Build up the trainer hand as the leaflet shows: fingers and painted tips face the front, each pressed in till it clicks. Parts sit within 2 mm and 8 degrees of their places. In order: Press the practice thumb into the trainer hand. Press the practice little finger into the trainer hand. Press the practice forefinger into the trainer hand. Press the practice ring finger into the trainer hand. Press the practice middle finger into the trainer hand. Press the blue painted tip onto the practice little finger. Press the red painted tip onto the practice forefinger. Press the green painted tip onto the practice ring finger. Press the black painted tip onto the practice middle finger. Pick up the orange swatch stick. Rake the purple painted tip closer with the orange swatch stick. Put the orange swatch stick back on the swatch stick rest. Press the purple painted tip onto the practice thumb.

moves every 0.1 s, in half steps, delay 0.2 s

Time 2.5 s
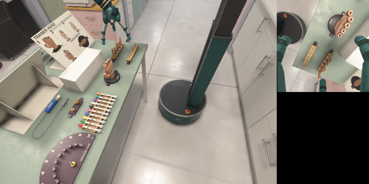C552 R461606436500600500405500531148t500416653i573542653m427542653e504529462

hold
R497500505502502500500t500506500i495497500m505497500
R489502510501508502500t500512500i490494500m510494500
R481506520503516505500i490494500m510494500
R472508530507522506500t500509500i491495500m509495500
R468508538509528506500t500506500i491495500m509495500
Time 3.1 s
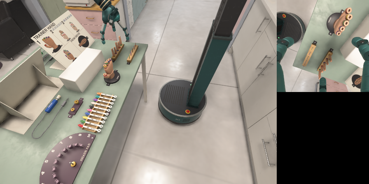C552 R459607438499600501406499535135t500424653i565538653m435538653e503530462

R465510541508532508500t500505500i491495500m509495500
R465508545508534510500t500505500i491495500m509495500e498530526
R468508546506536508500t500507500i491495500m509495500e500538527
R470508546506536508500t500508500i490495500m509495500e502534527
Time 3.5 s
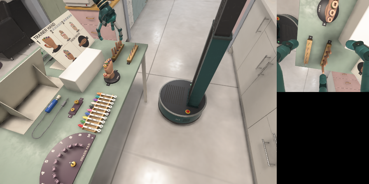C552 R451609448494599509419490557111t500433653i554531653m446531653e503537468

R472506547506536508500t500508500i490494500m510494500e500530527
R476504548504536507500t500508500i490494500m510494500
R481506547505536505500t500508500i490494500m510494500
R483506545505536505500t500508500i490494500m510494500
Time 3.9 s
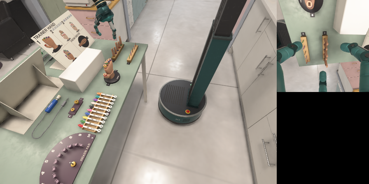C552 R445610458493599515439483577088t500443653i543525653m457525653e503544475

R485502546503536505500t500508500i489494500m511494500
R489504545501536504500t500511500i489494500m511494500
R489502545501536506500t500512500i489493500m511494500
R493502546501536504500t500512500i489493500m511493500
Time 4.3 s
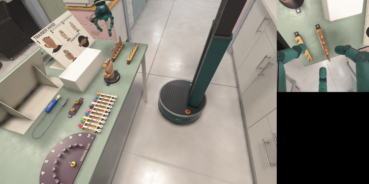C552 R442611469494598519463480591062t500453653i531518653m469518653e504550481

R496502544501536504500t500513499i490494499m510494499
R496502542499536504500t500513499i494497499m506497499
R499500539497536503500t500513500i496498500m504498500
R503500540497536503500t500503500i498499500m502499500
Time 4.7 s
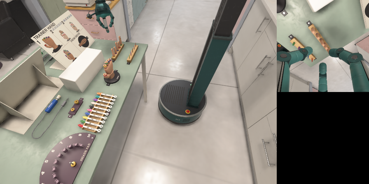C552 R441611477496598521487479597036t500467653i520511653m480512653e506555485

R505500538497536503500t500506497i488493495m512493495
R505498538495536503500t500503500i499500500m501500500
R506498536495536503500t500505499i495497498m505497498
R508498535493536504500t500511496i489494493m512493493
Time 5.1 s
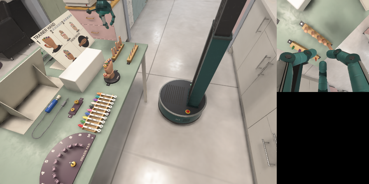C552 R442611486500598519514482597020t500476651i513508651m486508651e509561490

R511498531493536504500t500500501i504502501m496502501
R511496531491536502500t500499502
R511494529491536502500
R512494528491534504500
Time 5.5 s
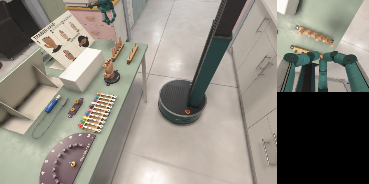C552 R444610494502599512545489589016t500481651i513507650m487507650e514569496

R514496526489532504500i502501501
R513494522491528504500
R510494517493524502500
R507496512494518501500
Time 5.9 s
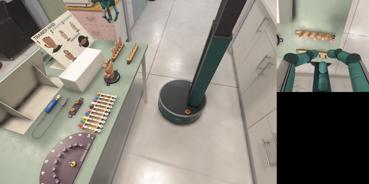C552 R447609499501600504565497576024t500480653i517510652m483510652e519574500

R504498509496512501500
R503498505498506501500
hold
hold
